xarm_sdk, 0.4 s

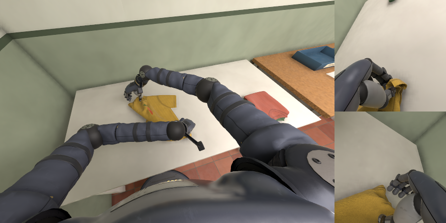R 624 79 53, 1 0 -100, 31 95 0, 50, tips 15 14 124, 21 80 125, 4 80 125, -13 80 122, -27 81 109. L 334 -174 28, 0 1 -100, -61 79 1, 0, tips 16 -47 121, 19 -62 126, 4 -58 124, -13 -55 121, -28 -57 110. Base. Head -13 55. Camera 120 -16 596, 55 -13 -82, -23 -97 0
right.set_servo_cartesian([624.0, 78.6, 53.2, 180.0, 0.4, 162.2])
right.set_gripper_position(447)
right.move_thumb(15.0, 14.3, 124.1)
right.move_index(21.1, 79.6, 125.2)
right.move_middle(4.0, 79.9, 125.2)
right.move_ring(-12.6, 79.9, 122.0)
right.move_little(-27.3, 81.2, 109.0)
left.set_servo_cartesian([334.1, -174.2, 27.8, 179.5, 0.2, -142.1])
left.set_gripper_position(0)
left.move_thumb(16.3, -47.3, 120.8)
left.move_index(19.4, -61.9, 125.8)
left.move_middle(4.2, -58.2, 123.6)
left.move_ring(-12.8, -55.3, 121.1)
left.move_little(-27.6, -56.9, 109.5)
base.move(0.0, 0.0, 0.0)
head.move(-13.2, 55.4)

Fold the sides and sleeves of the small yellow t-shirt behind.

right.set_servo_cartesian([629.4, 40.5, 72.0, 180.0, 0.2, 166.7])
right.set_gripper_position(456)
right.move_thumb(15.1, 13.6, 124.1)
right.move_index(21.1, 80.0, 125.2)
right.move_middle(4.1, 80.8, 125.2)
right.move_ring(-12.6, 80.4, 122.0)
right.move_little(-27.4, 82.6, 109.1)
left.set_servo_cartesian([333.9, -174.3, 27.8, 179.4, 0.2, -142.1])
left.move_thumb(19.4, -69.3, 108.7)
left.move_index(19.6, -40.9, 117.8)
left.move_middle(4.5, -53.2, 121.4)
left.move_ring(-12.8, -55.2, 121.2)
left.move_little(-27.5, -56.9, 109.5)
